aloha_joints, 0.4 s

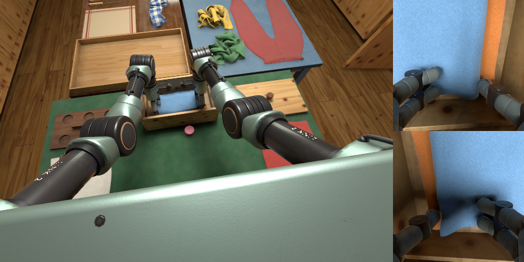R joints 44 -14 35 -9 -86 11, 582 -99 54, -12 0 -99, 99 1 -12, 41, tips 0 -30 145, 12 29 146, -12 29 146. L joints 43 -13 36 -8 -86 11, 579 102 54, -12 0 -99, -99 -1 12, 41, tips 0 30 145, 12 -28 146, -12 -28 146. Torso joints 807. Base. Camera 115 -9 769, 41 -6 -91, -15 -99 0
[0.752, -0.230, 0.626, -0.147, -1.509, 0.195, 0.33, 0.000, 0.030, 0.145, 0.012, -0.028, 0.146, -0.012, -0.028, 0.146, 0.765, -0.236, 0.605, -0.153, -1.497, 0.186, 0.33, 0.000, -0.030, 0.145, 0.012, 0.029, 0.146, -0.012, 0.029, 0.146, 0.807, 0.000, 0.000, 0.000]

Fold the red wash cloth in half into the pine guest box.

[0.722, -0.239, 0.753, -0.159, -1.586, 0.182, 0.33, 0.000, 0.030, 0.145, 0.012, -0.029, 0.147, -0.012, -0.028, 0.147, 0.739, -0.245, 0.725, -0.168, -1.576, 0.175, 0.33, 0.000, -0.030, 0.145, 0.012, 0.029, 0.147, -0.012, 0.029, 0.147, 0.807, 0.000, 0.000, 0.000]
